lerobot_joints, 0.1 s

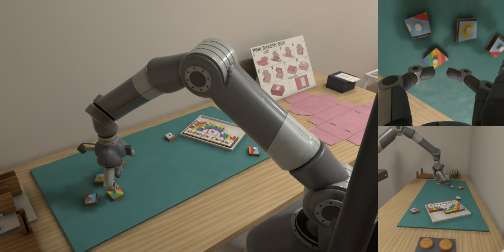R joints -34 44 -11 84 -13 59 49, 649 262 69, 9 -7 -99, 76 -64 11, 22, tips 0 -24 158, 30 125 157, 0 21 160, -30 125 157. Torso joints 769. Base. Camera -216 596 806, 70 -51 -51, -59 -81 0
{"j1.pos": -33.8, "j2.pos": 43.8, "j3.pos": -11.0, "j4.pos": 83.7, "j5.pos": -13.4, "j6.pos": 58.7, "j7.pos": 49.0, "grip.pos": 14, "thumb_x.pos": 0.0, "thumb_y.pos": -23.8, "thumb_z.pos": 158.1, "index_x.pos": 30.3, "index_y.pos": 124.5, "index_z.pos": 157.2, "middle_x.pos": 0.0, "middle_y.pos": 21.1, "middle_z.pos": 160.4, "ring_x.pos": -30.3, "ring_y.pos": 124.9, "ring_z.pos": 156.8, "t1.pos": 769.3, "forward.pos": 0.0, "left.pos": 0.0, "turn_left.pos": 0.0}

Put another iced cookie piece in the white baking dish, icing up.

{"j1.pos": -34.3, "j2.pos": 45.6, "j3.pos": -10.6, "j4.pos": 83.4, "j5.pos": -12.6, "j6.pos": 57.3, "j7.pos": 50.2, "grip.pos": 14, "thumb_x.pos": 0.0, "thumb_y.pos": -24.4, "thumb_z.pos": 158.1, "index_x.pos": 30.3, "index_y.pos": 124.6, "index_z.pos": 157.4, "middle_x.pos": 0.0, "middle_y.pos": 21.2, "middle_z.pos": 160.3, "ring_x.pos": -30.3, "ring_y.pos": 125.2, "ring_z.pos": 156.9, "t1.pos": 769.3, "forward.pos": 0.0, "left.pos": 0.0, "turn_left.pos": 0.0}
